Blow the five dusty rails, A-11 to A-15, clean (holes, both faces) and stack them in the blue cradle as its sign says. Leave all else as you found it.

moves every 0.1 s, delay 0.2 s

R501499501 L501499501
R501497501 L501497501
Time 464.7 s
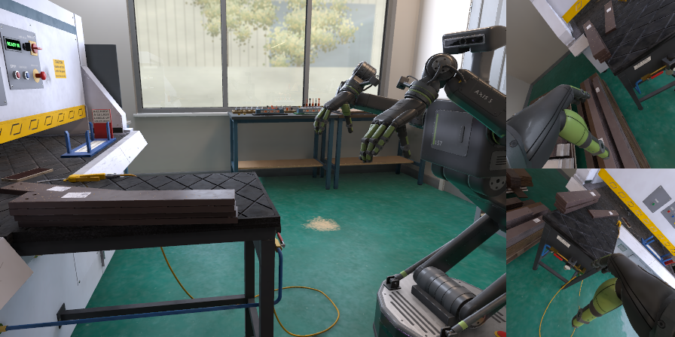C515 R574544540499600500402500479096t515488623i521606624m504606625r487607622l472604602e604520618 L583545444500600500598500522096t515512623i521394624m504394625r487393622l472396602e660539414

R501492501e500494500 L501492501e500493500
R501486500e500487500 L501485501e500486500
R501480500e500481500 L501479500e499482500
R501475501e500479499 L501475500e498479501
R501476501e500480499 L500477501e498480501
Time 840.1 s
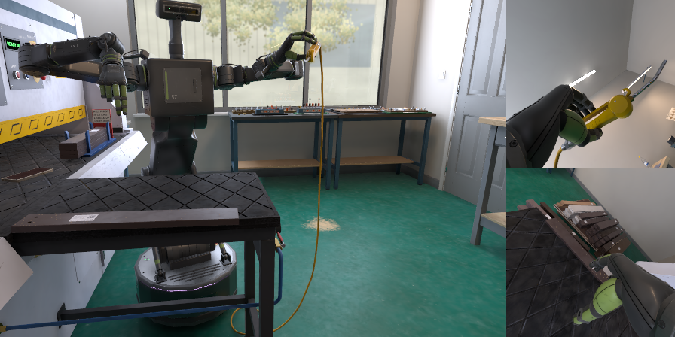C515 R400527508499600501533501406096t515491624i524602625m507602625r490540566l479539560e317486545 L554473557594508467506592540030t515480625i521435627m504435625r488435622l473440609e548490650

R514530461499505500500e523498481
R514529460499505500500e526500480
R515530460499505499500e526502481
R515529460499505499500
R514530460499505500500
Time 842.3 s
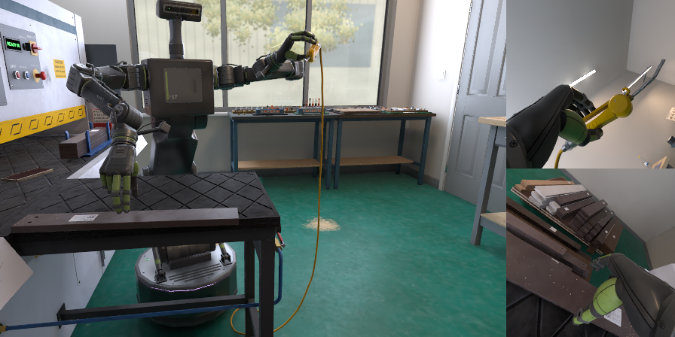C515 R423574445500600500508500400096t515491624i524602625m507602625r490540566l479539560e368502521 L554473557594508467506592540030t516480625i521435627m504435625r488435622l473440609e548490650

R498518502
R497521502
R498519502 Lt499486498
R499515502e508507500
R499510501
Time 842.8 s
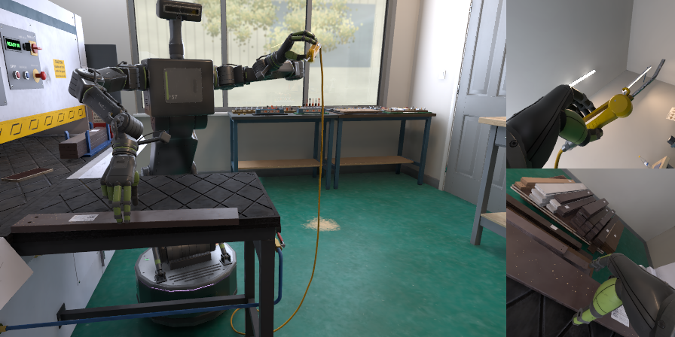C515 R423583445500600500508500400096t515491624i524602625m507602625r490540566l479539560e370508521 L554473557594508467506592540030t516480625i521435627m504435625r488435622l473440609e548490650

R499505501
R499503501
hold
hold
R499499501
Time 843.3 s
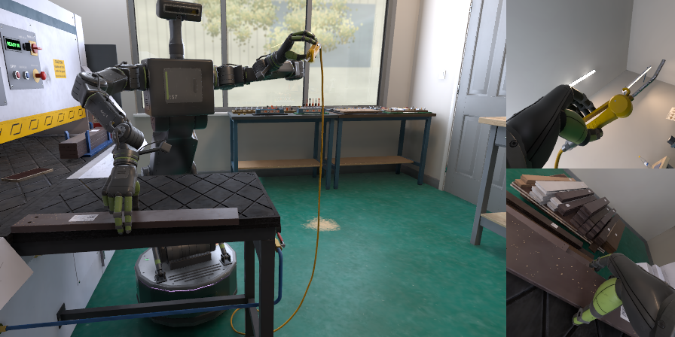C515 R423588446500600500508500400096t515491624i524602625m507602625r490540566l479539560e371509521 L554473557594508467506592540031t516480626i521435627m504435625r488435622l473440609e548490650

hold
Rt501501500
R499501501
R499502501
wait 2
R499499501
R499498501t501509502i500494500m500494500
Rt500515501i500488500m500488500
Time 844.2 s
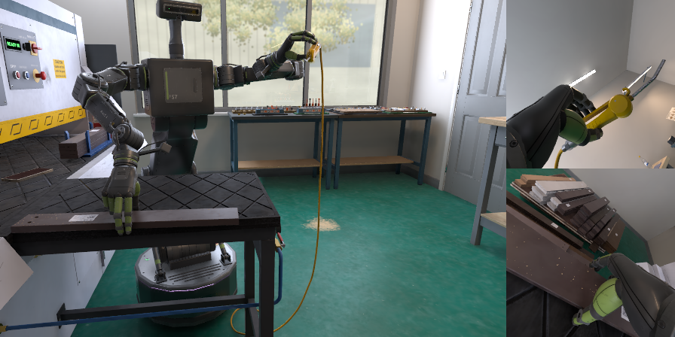C515 R423588446500600500508500400096t515491623i524602625m507602625r490540566l479539560e371509521 L554473557594508467506592540031t516480626i521435627m504435625r488435622l473440609e548490650

Ri500489500m500488500
Rt500511500i500491500m500490500
Rt500507501i499499500m500499500r500500499l500500499
Rt501519501i499494501m499494499r500500497l500500498
Rt502534498i499488500m499488498l501500497
